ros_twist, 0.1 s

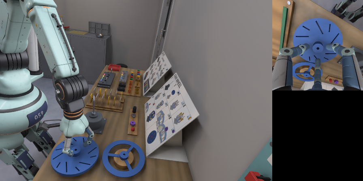R 395 -225 81, 0 0 -100, 0 100 0, 53, tips 0 -34 146, 30 18 146, -30 18 146. Base. Camera 607 -606 569, -4 88 -47, 98 12 14

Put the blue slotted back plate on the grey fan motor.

twist: {linear: {x: -0.005, y: 0.002, z: -0.060}, angular: {x: -0.02, y: -0.03, z: 0.00}}
gripper: {position: 0.046}
thumb: {thumb_x: 0.000, thumb_y: 0.023, thumb_z: 0.000}
index: {index_x: -0.010, index_y: -0.003, index_z: 0.000}
middle: {middle_x: 0.010, middle_y: -0.003, middle_z: 0.000}
cmd_vel: {linear: {x: 0.000, y: 0.000}, angular: {z: 0.00}}
